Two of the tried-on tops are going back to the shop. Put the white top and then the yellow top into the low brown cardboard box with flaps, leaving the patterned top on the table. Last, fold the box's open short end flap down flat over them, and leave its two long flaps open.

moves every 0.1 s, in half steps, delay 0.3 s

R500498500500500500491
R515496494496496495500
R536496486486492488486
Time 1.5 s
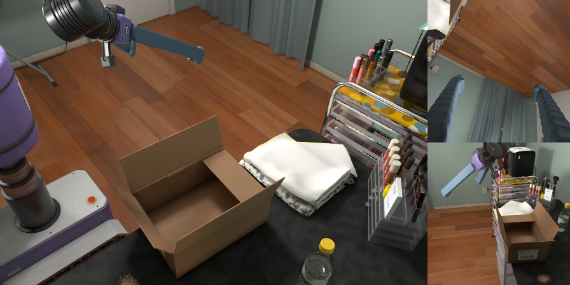C545 R470647495529563572405508530190e382498456

R556498479479488481500
R564496476475486479489
R568496474474486476500
R569496475474488476491
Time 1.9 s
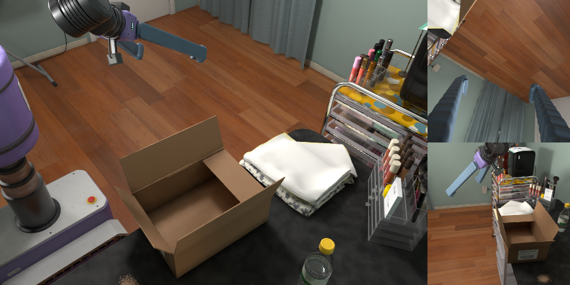C545 R475647493529566569405516525171e382498457

R567498476472488477500
R562504475471488479490
R559506476470488481500
R558508478470488481491
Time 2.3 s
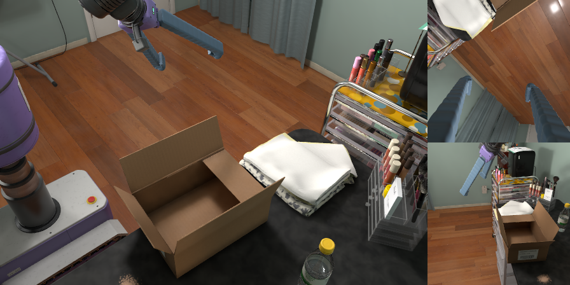C545 R490647488533573560406534510151e384498461

R558506478469486482500
R558508478467486481491
R559510476469488482500
R556514479467488486492
